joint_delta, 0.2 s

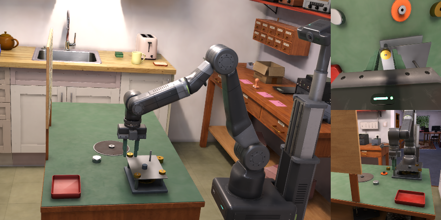R joints -4 33 81 0 66 91, 563 -26 80, -1 0 -100, -100 -5 1, 32. Torso joints 410. Base. Camera 733 1509 798, -18 -93 -32, -98 15 10

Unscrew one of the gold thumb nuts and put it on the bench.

R499499502496497773500 B500500500
